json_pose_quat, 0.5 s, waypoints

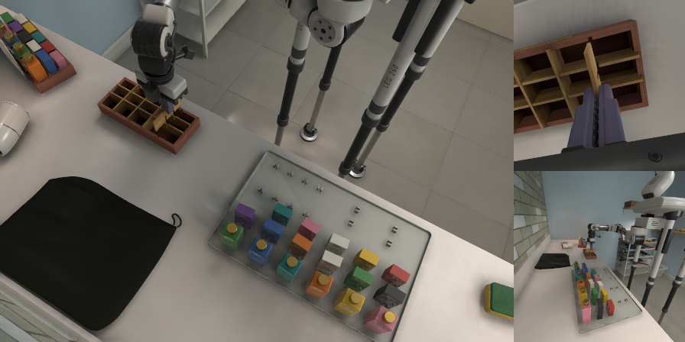R 624 -191 101, -1 0 -100, -18 98 0, 2. Base. Camera 940 338 901, -37 -28 -89, -67 74 5
{"arm": {"position": [0.624, -0.191, 0.101], "rotation": [0.003, 0.088, -0.996, 0.001], "gripper": 0.002}, "base": [0.000, 0.000, 0.000]}

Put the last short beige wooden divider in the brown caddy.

{"arm": {"position": [0.623, -0.191, 0.090], "rotation": [0.001, 0.095, -0.995, 0.002], "gripper": 0.000}}
